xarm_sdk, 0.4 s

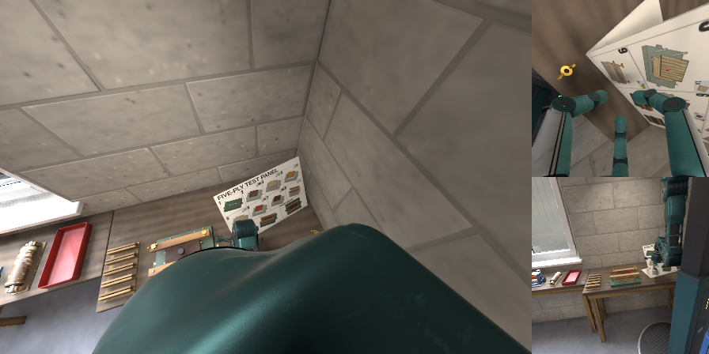R 291 -134 111, 22 -39 -89, 16 -89 43, 43, tips 0 -30 153, 26 15 153, -26 15 152. Base. Camera 82 -47 900, 42 -37 -83, -66 -75 0
arm.set_servo_cartesian([290.7, -134.2, 111.1, 154.2, -7.5, 14.1])
arm.set_gripper_position(248)
arm.move_thumb(0.0, -30.3, 152.7)
arm.move_index(25.7, 14.8, 152.5)
arm.move_middle(-25.7, 14.9, 152.2)
base.move(0.0, 0.0, 0.0)

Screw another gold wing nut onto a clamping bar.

arm.set_servo_cartesian([228.4, -224.1, 93.5, 150.0, 5.5, 36.8])
arm.set_gripper_position(247)
arm.move_thumb(0.0, -30.2, 152.7)
arm.move_index(25.2, 15.0, 152.0)
arm.move_middle(-25.8, 14.5, 152.0)
